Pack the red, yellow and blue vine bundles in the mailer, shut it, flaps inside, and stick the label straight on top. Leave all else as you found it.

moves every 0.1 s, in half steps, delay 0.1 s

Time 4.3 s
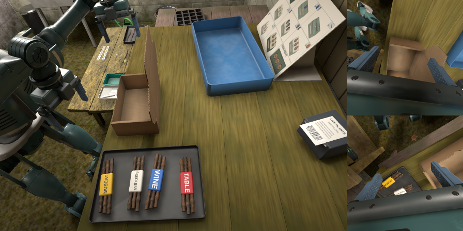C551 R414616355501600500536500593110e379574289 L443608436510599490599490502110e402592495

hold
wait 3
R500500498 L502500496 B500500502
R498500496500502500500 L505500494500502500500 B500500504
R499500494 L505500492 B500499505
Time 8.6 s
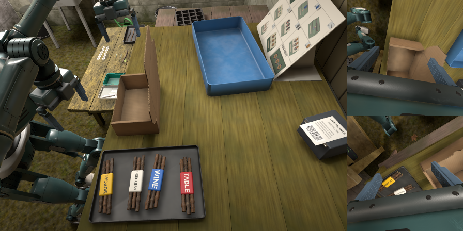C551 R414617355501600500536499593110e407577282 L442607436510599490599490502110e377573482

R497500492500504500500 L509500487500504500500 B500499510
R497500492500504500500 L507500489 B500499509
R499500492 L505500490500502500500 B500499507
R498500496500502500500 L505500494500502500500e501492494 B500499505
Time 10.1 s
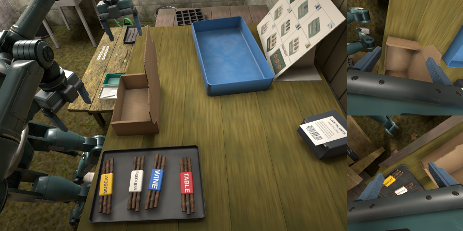C551 R418617353501600500541499591096e410579281 L447607436510599490600490502096e378572478

R586522458500536500467 L593488499500500500460
R586522458500534500500 L591488498500500500460
R586522458500534500500e497514488 L572490501500500498460
R589522456500536500500 L550492499502500498460
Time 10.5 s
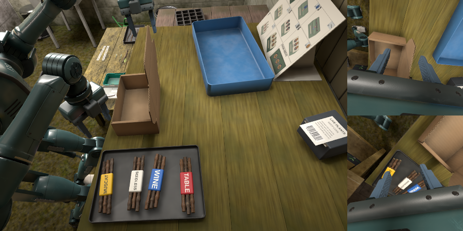C551 R436622344500600500562500578060e409584276 L466604435509599489600491502060e391574462

R590522456500536498500 L526494500502500498467
R590522456498536498500
R590522456498536498500
R590522456500538500500
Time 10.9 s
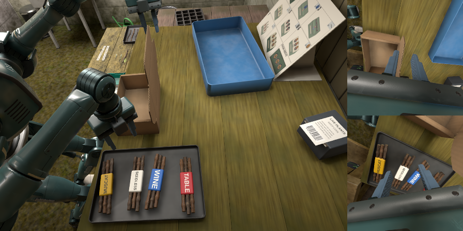C551 R455627334500600500581500559058e410587276 L471603435510599490600490502024e396576452

R590522456500538500500 L502500500
R592522456500536498500
R592522456498536498500
R592522456498536498500
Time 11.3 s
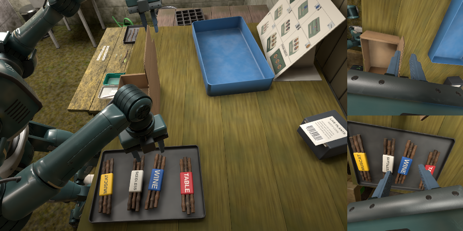C551 R474631325500600500594500535058e414590280 L471603435510599490599490502022e396576452

R590522460500536498500
R586520462500534498500
R571516469500528498500
R550512479500520498500
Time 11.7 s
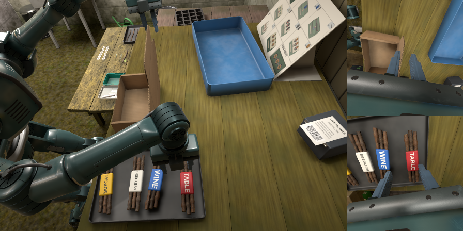C551 R492636315499600500599501510058e421593291 L471603435510599490599490502022e396576452

R529506489500510498500
hold
R502500502498500500500
R500500502
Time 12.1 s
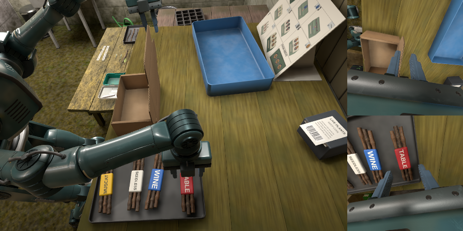C551 R497637313500600500600500503058e424595300 L471603435510599490599490502022e396576452

R500500502500500500500
R500500500500500500488
R500508500
R498520502
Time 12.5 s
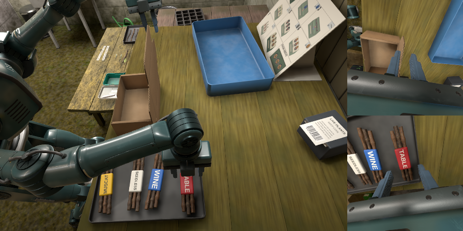C551 R497637313500600500600500503052e424595300 L471603435510599490599490502022e396576452

R494542501
R492562501502502500500
R492572499e493522469
R494568501
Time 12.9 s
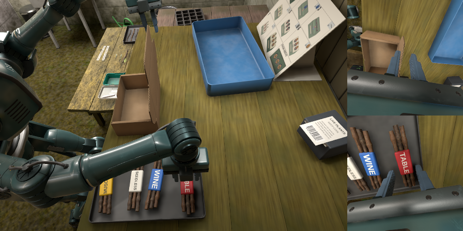C551 R496647313500600500600500502046e424598296 L471603435510599490599490502022e396576452

R498554502
R500540500
R500522500
R500508500
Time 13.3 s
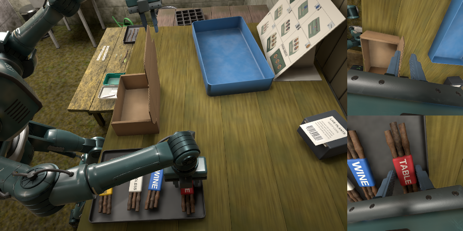C551 R495658314500600500600500502046e423602293 L471603435510599490599490502022e396576452

hold
R500500500500500498489
hold
R500500500500500500500
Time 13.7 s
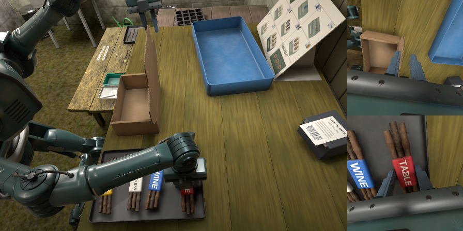C551 R495658314501600500600499502040e423603292 L471603435510599490599490502022e396576452

hold
hold
hold
R500480500
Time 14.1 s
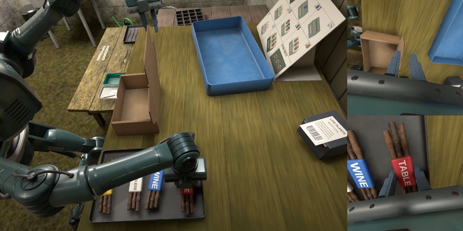C551 R495658314500600500600500502038e423603292 L471603435510599490599490502022e396576452

R498460500
R487434507
R469424513
R440430520
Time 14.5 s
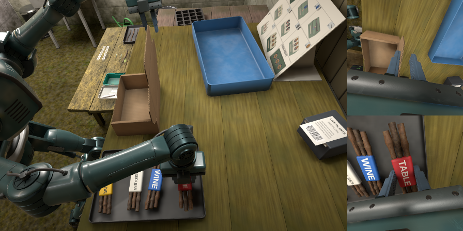C551 R493649315500600500600500502038e422599292 L471603435510599490599490502022e396576452

R415448528
R404458537
R402464543
R403472551
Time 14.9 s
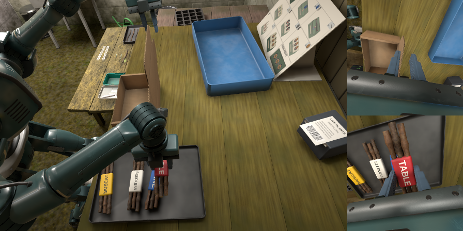C551 R476638321501600500600499503038e415593280 L471603435510599490599490502022e396576452

R408478562
R422488577e499482508
R437498591e515482532 L500500500
R456504602500500504500e527482553
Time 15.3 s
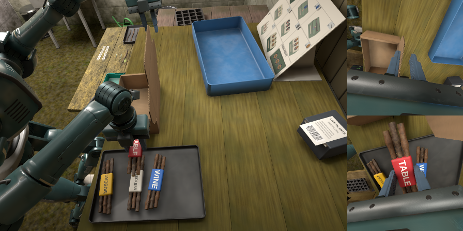C551 R459634335501600500600499502038e412590276 L471603435510599490599490502022e396576452

R472506610e534484569
R483506613
R489504613
R493502614
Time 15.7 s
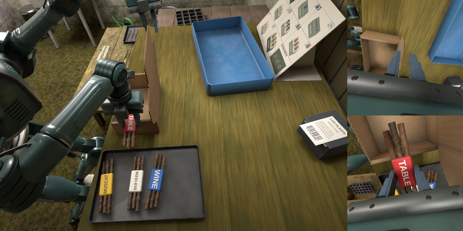C551 R453635358499600500600501503038e418586290 L471603435510599490599490502022e396576452

R495500612
R497498612
R498498606500502498500
R498498584
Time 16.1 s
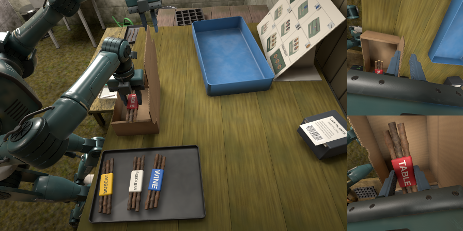C551 R453635382499600500600501502038e423585311 L471603435510599490599490502022e396576452

R499498556
R500498526e498494526
hold
hold
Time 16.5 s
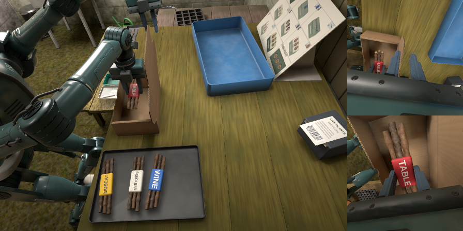C551 R452635392500600500600500501038e424585323 L471603435510599490599490502022e396575452

R500500500
R502502500
R502512502
R502528502
R502552500
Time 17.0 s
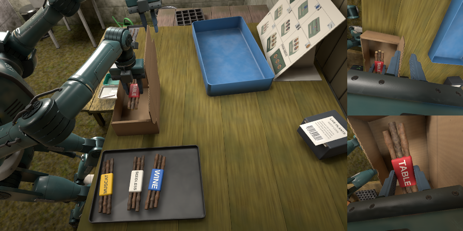C551 R453636392500600500600500502038e424585323 L471603435510599490599490502022e396575452

R502574498502500500500
R500582500
R500578500
R500558500
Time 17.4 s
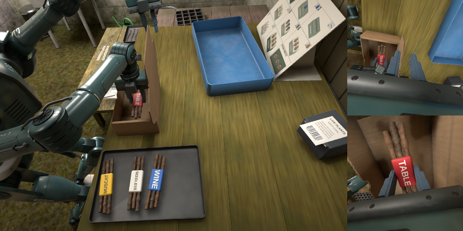C551 R453649393500600501600500502038e426592322 L471603435510599490599490502022e396575452

R500538500500500500520
R500516500
hold
hold
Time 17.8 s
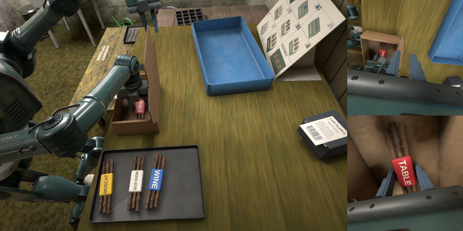C551 R453658393500600501600500502051e427596322 L471603435510599490599490502022e396575452

hold
hold
R500482500
R500458500
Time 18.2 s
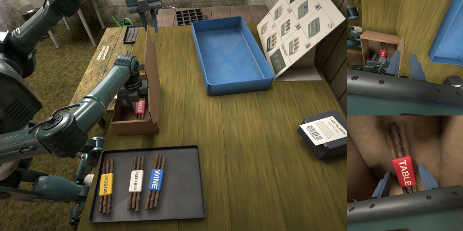C551 R453658393500600500600500502058e427596322 L471603435510599490599490502022e396575452

R500426500
R500404496
R496408484
R491426463500498500500e487458469
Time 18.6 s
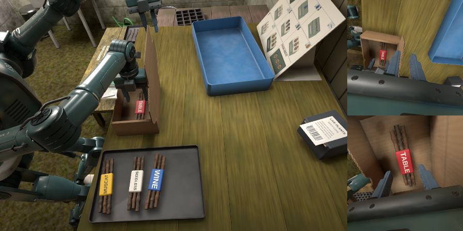C551 R453642392500600501600500502058e425590322 L471603435510599490599490502022e396575452

R486456436
R480478414500496500500
R476496397498496502500
R476502391498496502500
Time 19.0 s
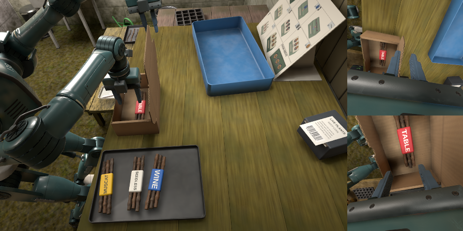C551 R449634377501600501600499504058e423584310 L471603435510599490599490502022e396576452

R474506389500496502500
R474508387500496500500
R474508387500496500500e455514399
R474506389498496502500e449516403
